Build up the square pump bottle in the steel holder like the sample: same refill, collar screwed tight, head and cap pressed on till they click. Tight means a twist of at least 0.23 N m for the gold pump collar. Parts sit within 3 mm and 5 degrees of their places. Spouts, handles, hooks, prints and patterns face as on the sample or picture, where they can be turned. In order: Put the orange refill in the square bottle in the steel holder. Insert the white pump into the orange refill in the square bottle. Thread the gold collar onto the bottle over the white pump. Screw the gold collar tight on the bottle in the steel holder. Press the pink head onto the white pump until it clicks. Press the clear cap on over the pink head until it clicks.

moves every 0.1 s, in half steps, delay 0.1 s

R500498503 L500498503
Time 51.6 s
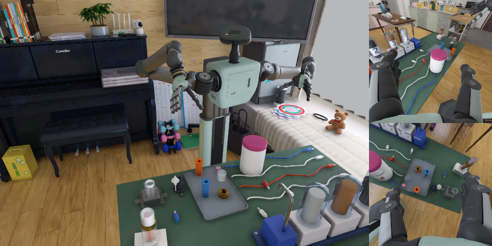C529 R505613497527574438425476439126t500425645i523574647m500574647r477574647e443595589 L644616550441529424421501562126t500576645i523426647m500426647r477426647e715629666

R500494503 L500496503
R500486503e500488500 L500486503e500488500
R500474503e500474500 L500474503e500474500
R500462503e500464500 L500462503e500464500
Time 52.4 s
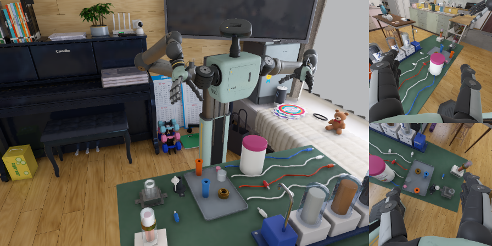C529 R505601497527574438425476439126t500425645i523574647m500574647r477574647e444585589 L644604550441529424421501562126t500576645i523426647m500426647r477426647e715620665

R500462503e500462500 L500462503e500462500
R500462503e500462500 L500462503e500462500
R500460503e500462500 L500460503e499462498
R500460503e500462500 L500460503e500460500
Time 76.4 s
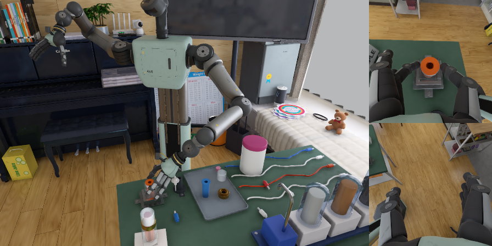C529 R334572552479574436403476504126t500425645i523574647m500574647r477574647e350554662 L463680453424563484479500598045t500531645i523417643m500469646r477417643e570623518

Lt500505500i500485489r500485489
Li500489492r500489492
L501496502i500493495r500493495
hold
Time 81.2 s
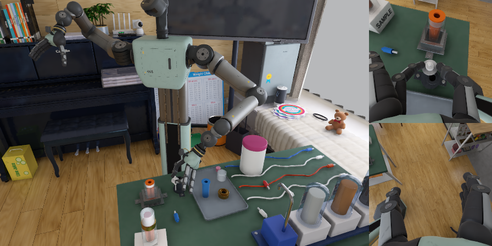C529 R334571552479574436403476504126t500425645i523574647m500574647r477574647e350554662 L490685464435568468455500590022t500521645i523399631m500481647r477399631e592617536

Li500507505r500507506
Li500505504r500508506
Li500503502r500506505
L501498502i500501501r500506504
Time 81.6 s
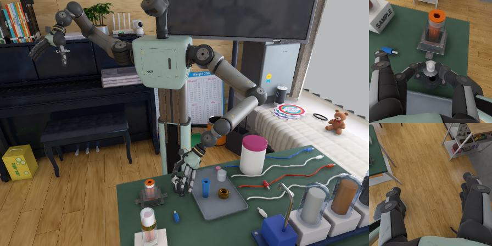C529 R334571552479574436403476504126t500425645i523574647m500574647r477574647e350554662 L490685464435568468455500590016t500517644i523410639m500483646r477407637e592617536

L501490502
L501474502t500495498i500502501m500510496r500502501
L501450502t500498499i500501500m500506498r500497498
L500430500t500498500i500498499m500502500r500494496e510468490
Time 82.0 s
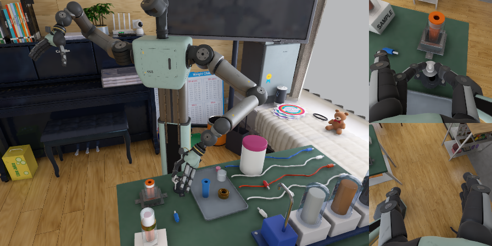C529 R334571551479574436403476504126t500425645i523574647m500574647r477574647e350554662 L490683464435568468455500589012t500516644i523411640m500486645r477415642e593616536

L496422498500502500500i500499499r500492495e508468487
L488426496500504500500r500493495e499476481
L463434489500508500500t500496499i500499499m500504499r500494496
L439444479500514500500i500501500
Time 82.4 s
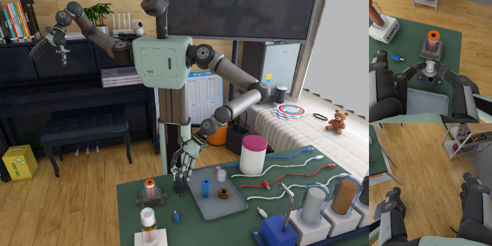C529 R334571552479574436403476504126t500425645i523574647m500574647r477574647e350554662 L488665464434568469457500590014t500516644i523411640m500485646r477409638e593610531

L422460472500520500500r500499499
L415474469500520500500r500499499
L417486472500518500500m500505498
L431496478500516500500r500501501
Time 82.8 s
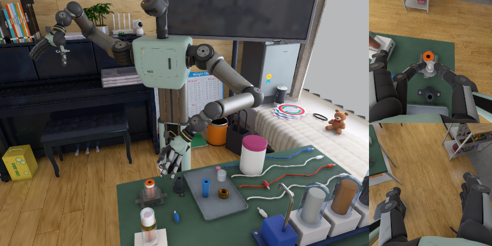C529 R334571551479574436403476505126t500425645i523574647m500574647r477574647e350554662 L472658458431568477468500595013t500516644i523412640m500485646r477407637e581613521

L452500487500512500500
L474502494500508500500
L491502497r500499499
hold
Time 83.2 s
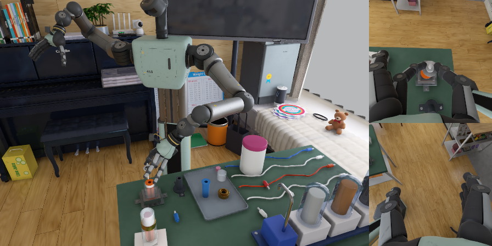C529 R334572552479574436403476504126t500425645i523574647m500574647r477574647e350554662 L460658454429569484478500598013t500516644i523412640m500485646r477407638e569614513

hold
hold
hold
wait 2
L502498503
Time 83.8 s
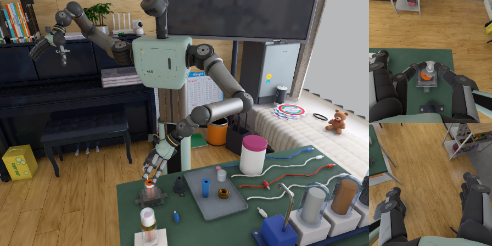C529 R334571552479574436403476504126t500425645i523574647m500574647r477574647e350554662 L460658454429569484478500598013t500516644i523412640m500485646r477409639e569614513

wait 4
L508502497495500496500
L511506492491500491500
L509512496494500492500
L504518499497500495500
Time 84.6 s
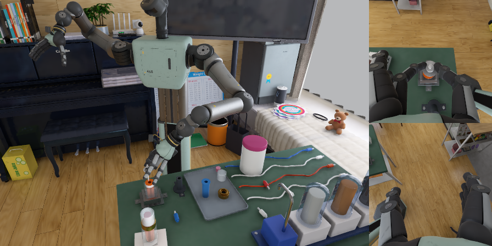C529 R334571552479574436403476504126t500425645i523574647m500574647r477574647e350554662 L461659453431570482478504597013t500516644i523412640m500485646r477409639e569614512

L503526500
L501532502
L502538503e498510504
L502540503
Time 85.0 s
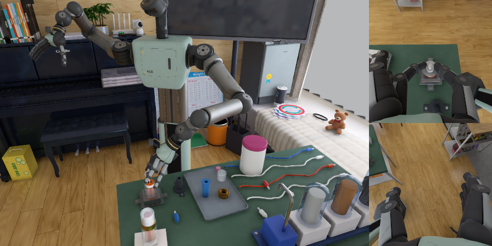C529 R334571552479574436403476504126t500425645i523574647m500574647r477574647e350554662 L462665453433572481478505597013t500516644i523412640m500485646r477409639e568616513

L504540502
L502536503t500497499m500503499r500497498
L501524502t500499500m500501500r500499499
L502516503t500501500m500499500r500499500
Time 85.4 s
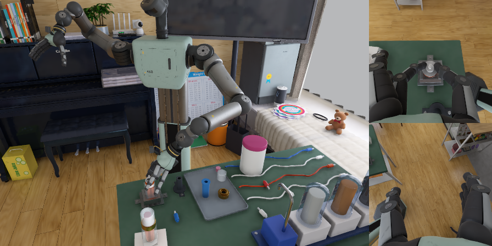C529 R334571552479574436403476504126t500425645i523574647m500574647r477574647e350554662 L462674453433571481478505597013t500516644i523412640m500485646r477409639e568619514

L502508503r500501501
Lt500501500m500499500
Lt500502500
Lt500504500m500496500
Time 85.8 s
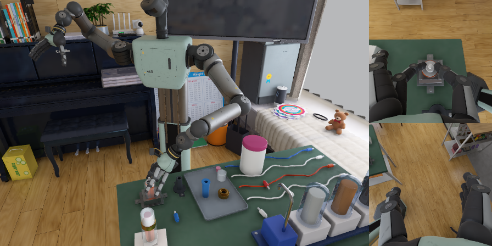C529 R334571552479574436403476504126t500425645i523574647m500574647r477574647e350554662 L462676453433571481478505597015t500517644i523412640m500484646r477408638e568620515

Lt500509500i500495497m500491500r500496497
Lt500513500i500490494m500487500r500493494
Lt500514501i500490493m500491501
Lt500506501i500492494m500497501r500495496
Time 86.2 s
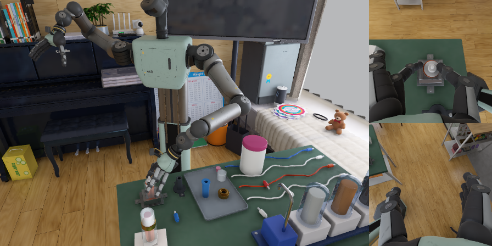C529 R334572552479574436403476504126t500425645i523574647m500574647r477574647e350554662 L462676453433571481478505597031t500523644i523405636m500475646r477405636e568620515

Lt500511504i500500499m500493503r500501501
Lt500523505i500510507m500478504r500510507
Lt500535503i500520512m500466502r500520512
Lt500540498i500521512m500465499r500521511
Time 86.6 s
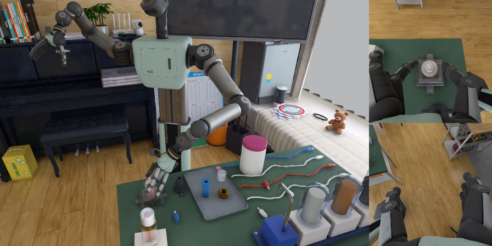C529 R334571552479574436403476504126t500425645i523574647m500574647r477574647e350554662 L462676453433572481478505597061t500539648i523407636m500461650r477408637e568620515

Lt500529496i500516508m500472496
hold
Lt500509497
Lm500497499
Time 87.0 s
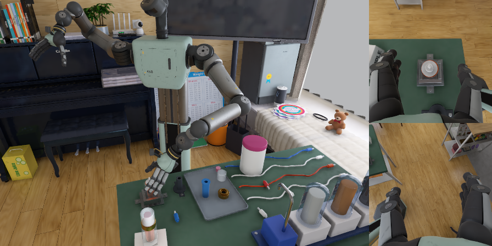C529 R334571552479574436403476504126t500425645i523574647m500574647r477574647e350554662 L462676453433571481478505597125t500571646i523425646m500428647r477425646e568620515

hold
L504496502
L507488503
L516478501t500497500i500502500m500502500r500503500
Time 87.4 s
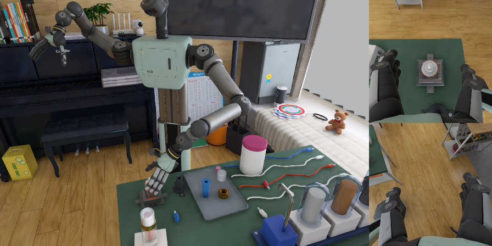C529 R334571552479574436403476504126t500425645i523574647m500574647r477574647e350554662 L462676453433572481478505597126t500575645i523426647m500427647r477425646e568620515

L543472502502498499500t500494500i500506500m500505500r500507500
L571472504503498498500t500491500i500509500m500508500r500509500
L592476506504498495500t500490500i500510500m500510500r500510500
L605480507503496491500t500490500i500510500m500511500r500510500e558458523
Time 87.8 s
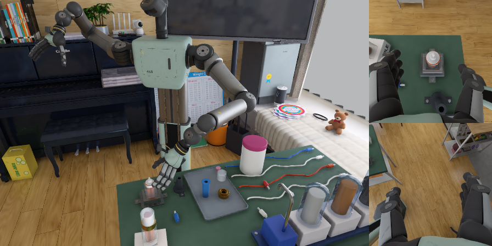C529 R334572552479574436403476504126t500425645i523574647m500574647r477574647e350554662 L473670453434573481477505597117t500568645i523434647m500433647r477434647e574616517

L607484506505496487500t500492500i500510500m500511500r500511500
L607488506507496483500t500494500i500511500m500510500r500511500
L607494506508496477500t500494500i500511500m500511500r500511500
L606498504509496474500t500494500i500511500m500511500r500511500
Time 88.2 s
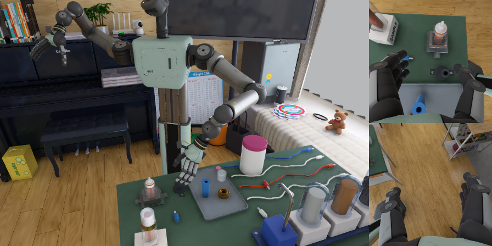C529 R334571552479574436403476504126t500425645i523574647m500574647r477574647e350554662 L500668454446582482474503596093t500559645i523448647m500448647r477448647e587605523

L604506506511496470500t500493500i500511500m500511500r500511500
L602512507512496468500t500492500i500504500m500504500r500505500
L597518506513496466500t500491500i500505500m500504500r500505500e497474485
L591528505514496464500t500490500m500503500e490472478
